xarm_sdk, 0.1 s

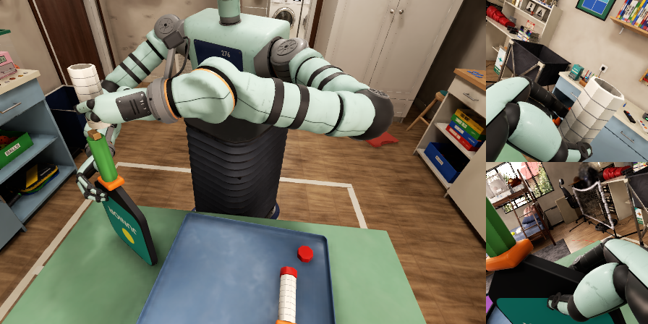R 589 68 186, 5 94 -34, 100 -5 0, 8, tips 13 28 104, 17 48 105, 3 49 106. L 580 120 408, -4 -95 -31, -100 4 1, 18, tips 13 -17 104, 13 -58 106, 5 -37 53. Base. Camera 756 525 599, -66 -43 -62, -57 82 5
right.set_servo_cartesian([588.9, 67.8, 186.3, -179.9, -70.2, 87.0])
right.set_gripper_position(82)
right.move_thumb(12.9, 28.3, 104.5)
right.move_index(16.9, 48.3, 105.4)
right.move_middle(3.5, 49.0, 105.5)
left.set_servo_cartesian([579.6, 120.1, 408.1, 178.8, -71.9, -91.3])
left.set_gripper_position(186)
left.move_thumb(12.7, -17.4, 104.5)
left.move_index(13.4, -58.1, 105.7)
left.move_middle(5.3, -37.2, 53.1)
base.move(0.0, 0.0, 0.0)

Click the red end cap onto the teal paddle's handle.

right.set_servo_cartesian([588.9, 67.7, 183.9, -179.6, -70.1, 86.8])
right.set_gripper_position(0)
right.move_thumb(15.5, 61.3, 87.5)
right.move_index(16.6, 26.2, 94.3)
right.move_middle(4.0, 37.8, 100.3)
left.set_servo_cartesian([589.8, 110.3, 406.3, 180.2, -74.5, -92.5])
left.set_gripper_position(24)
left.move_thumb(14.8, -37.9, 99.4)
left.move_index(15.7, -38.0, 99.5)
left.move_middle(5.3, -36.7, 53.4)
